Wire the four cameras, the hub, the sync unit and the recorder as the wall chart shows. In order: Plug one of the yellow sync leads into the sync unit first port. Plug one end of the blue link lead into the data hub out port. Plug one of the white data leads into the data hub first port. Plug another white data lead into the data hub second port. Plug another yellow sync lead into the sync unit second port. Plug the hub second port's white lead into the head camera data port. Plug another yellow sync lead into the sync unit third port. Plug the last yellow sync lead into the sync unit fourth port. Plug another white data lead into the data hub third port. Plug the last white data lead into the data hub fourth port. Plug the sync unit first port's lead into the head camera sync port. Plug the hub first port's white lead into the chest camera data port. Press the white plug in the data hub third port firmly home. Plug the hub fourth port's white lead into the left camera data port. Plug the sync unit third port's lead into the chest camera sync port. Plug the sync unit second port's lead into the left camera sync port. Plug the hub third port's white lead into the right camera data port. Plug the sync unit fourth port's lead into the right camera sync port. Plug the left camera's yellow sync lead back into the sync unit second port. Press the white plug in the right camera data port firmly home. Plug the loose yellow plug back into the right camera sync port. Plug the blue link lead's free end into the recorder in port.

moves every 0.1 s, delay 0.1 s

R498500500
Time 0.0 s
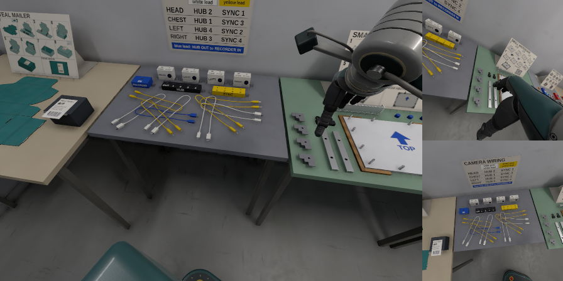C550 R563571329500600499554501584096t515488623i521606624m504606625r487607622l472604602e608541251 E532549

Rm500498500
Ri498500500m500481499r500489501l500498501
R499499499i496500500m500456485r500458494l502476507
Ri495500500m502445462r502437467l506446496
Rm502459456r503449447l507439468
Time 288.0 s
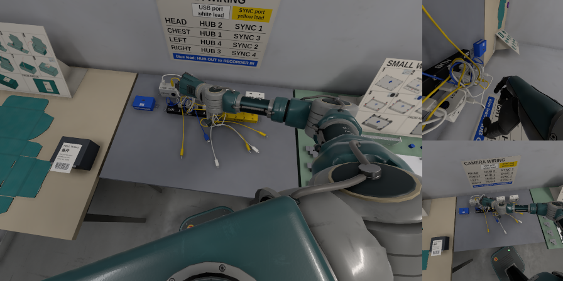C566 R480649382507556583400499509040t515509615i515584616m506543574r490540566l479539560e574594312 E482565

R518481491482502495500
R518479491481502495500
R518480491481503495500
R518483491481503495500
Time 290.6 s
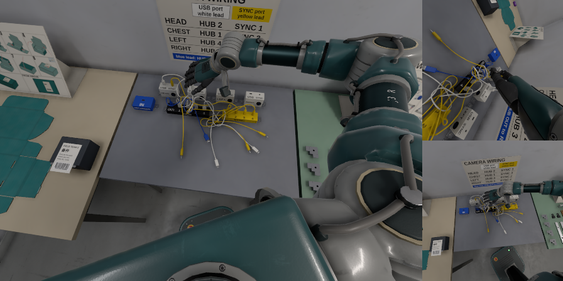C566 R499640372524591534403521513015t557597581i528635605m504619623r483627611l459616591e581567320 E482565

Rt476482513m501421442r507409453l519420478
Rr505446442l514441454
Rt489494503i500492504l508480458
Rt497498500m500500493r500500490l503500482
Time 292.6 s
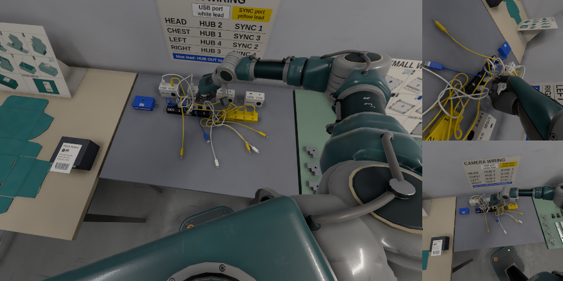C566 R501662374524594525403521513000t533578594i529610621m505540564r490537559l478537555e575577320 E482565

hold
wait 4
R499500498
R497501497
R495502496
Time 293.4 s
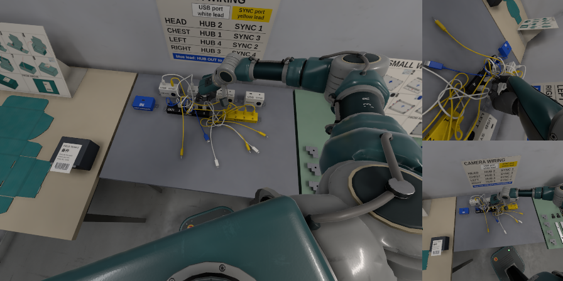C566 R501662374524594525403521513000t533578594i529610621m505540564r490537559l478537555e575577320 E482565

R495503496
R497504496
R498504497
R499503498
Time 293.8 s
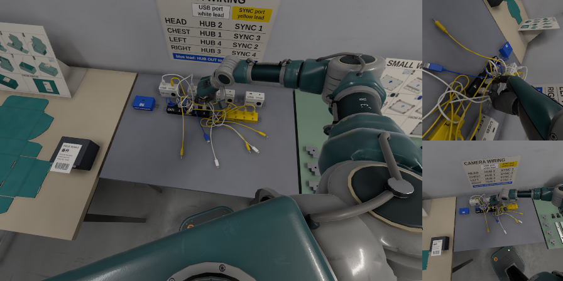C566 R499664373524594525403521513000t533578594i529610621m505540564r490537559l478537555e574578320 E482565

R500502499
R500502499
R499502498e498498502
R499502498
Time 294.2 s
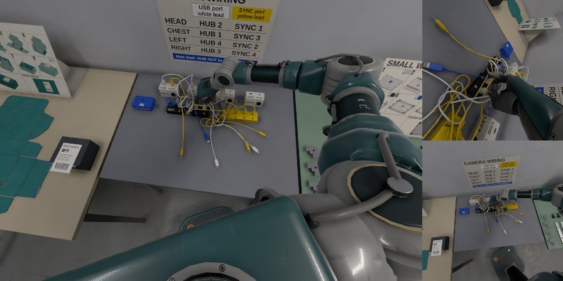C566 R499665373524594525403521513000t533578594i529610621m505540564r490537559l478537555e573578321 E482565

hold
hold
hold
R501502498
hold
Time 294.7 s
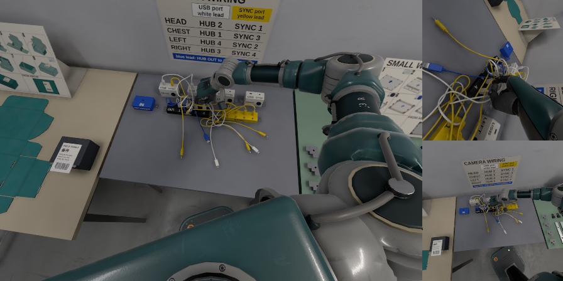C566 R499665373523594525403520513000t533578594i528610621m505540564r490537559l478537555e573578321 E482565

R502503497i501499500
R502504497
R503505497
hold
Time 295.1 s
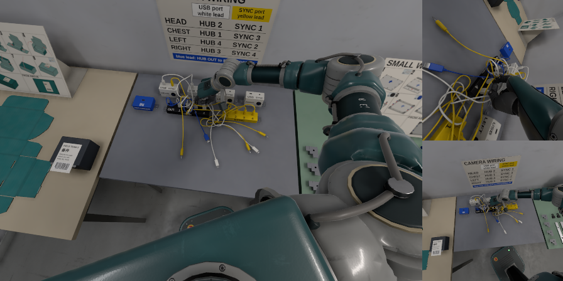C566 R499666373522594525403519513000t533578594i528611620m505540564r490537559l478537555e574578321 E482565

R503506498i502497501
R502507498
R502508498
Ri502496502
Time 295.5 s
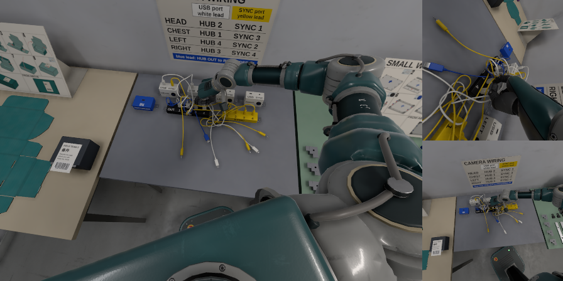C566 R499666373521594525403519513000t533578594i528612620m505540564r490537559l478537555e574579321 E482565

R502507498
Ri502495502
Ri502495502
hold
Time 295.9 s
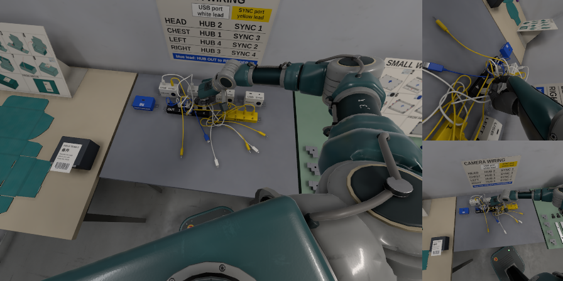C566 R499667373521595525402518513000t533578594i528611621m505540564r490537559l478537555e574579321 E482565

Ri502495502
Ri502495502
Ri502495502
R503507498
